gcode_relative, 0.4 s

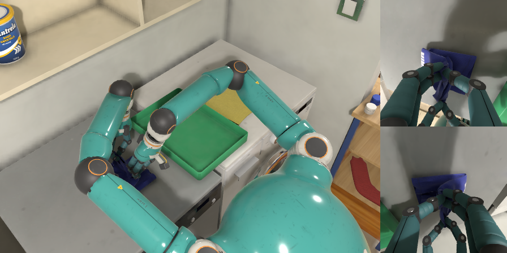R 474 112 90, 26 30 -92, -6 95 29, 0, tips 0 -6 143, 12 7 146, -12 4 145. L 578 116 88, -3 29 -96, 2 -96 -29, 0, tips 0 6 142, 12 -8 145, -12 -7 145. Base. Camera -125 480 1003, 49 -49 -72, -72 -70 -1

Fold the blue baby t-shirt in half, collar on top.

T1 G91 G1 X1.1 Y-15.3 Z-9.7 A6.5 B0.1 C0.9 S0.0
T2 G91 G1 X2.1 Y-13.8 Z-8.7 A7.0 B-0.6 C0.0 S0.0
